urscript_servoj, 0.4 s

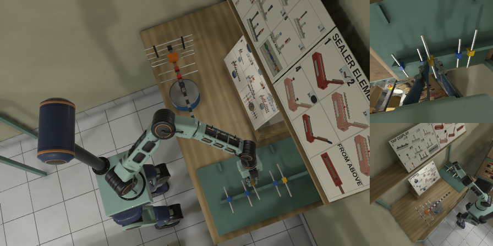R joints -24 47 -51 89 22 53 60, 572 -178 138, 1 -31 -95, 100 4 0, 17. Torso joints 387. Base. Camera 370 -372 1782, 0 33 -94, 94 -32 -11
servoj([-0.4165, 0.8271, -0.8955, 1.5598, 0.3919, 0.9169, 1.0448])
rq_move(224)
set_torso([0.387])
set_base([0.000, 0.000, 0.0000])

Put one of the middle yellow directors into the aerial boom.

servoj([-0.6692, 0.6412, -0.9250, 1.7460, 0.2736, 0.8644, 1.0024])
rq_move(255)
set_base([0.000, 0.000, 0.0001])
